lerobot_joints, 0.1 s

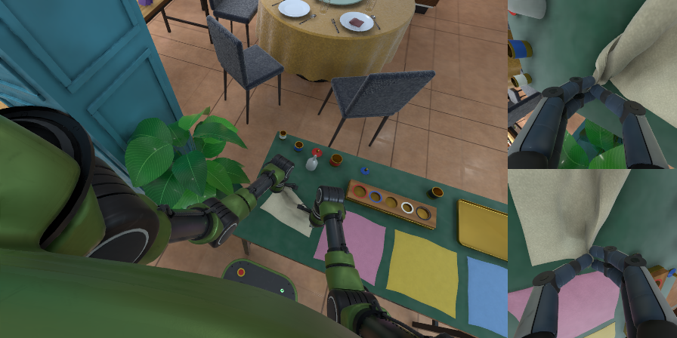R joints -17 2 77 5 -98 17, 455 -111 50, 35 -1 -94, 94 1 35, 0, tips 0 -9 141, 12 5 144, -12 4 144. L joints -19 14 60 3 -82 18, 553 80 40, 50 0 -86, -86 0 -50, 0, tips 0 6 144, 12 -5 147, -12 0 145. Torso joints 817. Base. Head 22 62. Camera 94 24 1004, 43 18 -88, 37 -93 0
{"right_j1.pos": -17.2, "right_j2.pos": 1.9, "right_j3.pos": 77.3, "right_j4.pos": 5.3, "right_j5.pos": -98.1, "right_j6.pos": 16.9, "right_grip.pos": 0, "right_thumb_x.pos": 0.0, "right_thumb_y.pos": -9.0, "right_thumb_z.pos": 141.1, "right_index_x.pos": 11.5, "right_index_y.pos": 5.0, "right_index_z.pos": 143.9, "right_middle_x.pos": -11.5, "right_middle_y.pos": 4.4, "right_middle_z.pos": 144.4, "left_j1.pos": -18.6, "left_j2.pos": 13.8, "left_j3.pos": 59.6, "left_j4.pos": 3.2, "left_j5.pos": -82.5, "left_j6.pos": 17.9, "left_grip.pos": 0, "left_thumb_x.pos": 0.0, "left_thumb_y.pos": 5.5, "left_thumb_z.pos": 144.0, "left_index_x.pos": 11.5, "left_index_y.pos": -4.6, "left_index_z.pos": 146.5, "left_middle_x.pos": -11.5, "left_middle_y.pos": -0.5, "left_middle_z.pos": 145.0, "t1.pos": 817.2, "forward.pos": 0.0, "left.pos": 0.0, "turn_left.pos": 0.0, "pan.pos": 21.9, "tilt.pos": 61.9}

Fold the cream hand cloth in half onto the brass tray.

{"right_j1.pos": -17.2, "right_j2.pos": 1.9, "right_j3.pos": 77.4, "right_j4.pos": 5.3, "right_j5.pos": -98.1, "right_j6.pos": 16.9, "right_grip.pos": 32, "right_thumb_x.pos": 0.0, "right_thumb_y.pos": -32.0, "right_thumb_z.pos": 146.1, "right_index_x.pos": 11.5, "right_index_y.pos": 30.0, "right_index_z.pos": 146.9, "right_middle_x.pos": -11.5, "right_middle_y.pos": 28.3, "right_middle_z.pos": 146.4, "left_j1.pos": -18.6, "left_j2.pos": 13.8, "left_j3.pos": 59.6, "left_j4.pos": 3.2, "left_j5.pos": -82.5, "left_j6.pos": 18.0, "left_grip.pos": 27, "left_thumb_x.pos": 0.0, "left_thumb_y.pos": 25.5, "left_thumb_z.pos": 145.0, "left_index_x.pos": 11.5, "left_index_y.pos": -29.6, "left_index_z.pos": 146.5, "left_middle_x.pos": -11.5, "left_middle_y.pos": -26.5, "left_middle_z.pos": 147.0, "t1.pos": 817.2, "forward.pos": 0.0, "left.pos": 0.1, "turn_left.pos": 0.0, "pan.pos": 21.9, "tilt.pos": 61.9}
